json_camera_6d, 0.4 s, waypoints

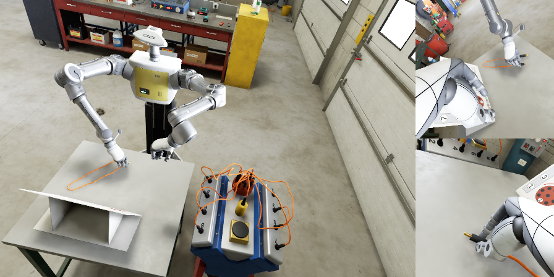R -503 157 1470, -2 66 75, 65 58 -49, 0, tips 17 38 134, 19 61 135, 7 48 67, -11 47 60. L -217 92 1141, -11 72 69, 99 17 -2, 15, tips 15 -29 134, 17 -73 135, 7 -47 80, -11 -44 71. Base. Camera 1200, 14 -73 -66
{"right": {"position": [-0.503, 0.157, 1.470], "rotation": [0.757, -0.485, 0.438, 0.654, 0.577, -0.490], "gripper": 0.000, "thumb": [0.017, 0.038, 0.134], "index": [0.019, 0.061, 0.135], "middle": [0.007, 0.048, 0.067], "ring": [-0.011, 0.047, 0.060]}, "left": {"position": [-0.217, 0.092, 1.141], "rotation": [0.129, -0.677, 0.725, 0.986, 0.168, -0.019], "gripper": 0.015, "thumb": [0.015, -0.029, 0.134], "index": [0.017, -0.073, 0.135], "middle": [0.007, -0.047, 0.080], "ring": [-0.011, -0.044, 0.071]}, "base": [0.000, 0.000, 0.000]}

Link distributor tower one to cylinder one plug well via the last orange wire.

{"right": {"position": [-0.501, 0.147, 1.461], "rotation": [0.757, -0.486, 0.438, 0.654, 0.579, -0.487], "gripper": 0.000, "thumb": [0.018, 0.054, 0.128], "index": [0.021, 0.046, 0.129], "middle": [0.007, 0.048, 0.068], "ring": [-0.011, 0.046, 0.060]}, "left": {"position": [-0.216, 0.091, 1.140], "rotation": [0.129, -0.677, 0.725, 0.986, 0.167, -0.020], "gripper": 0.015, "thumb": [0.015, -0.029, 0.134], "index": [0.017, -0.074, 0.135], "middle": [0.007, -0.047, 0.080], "ring": [-0.011, -0.043, 0.070]}, "base": [0.000, -0.001, 0.000]}
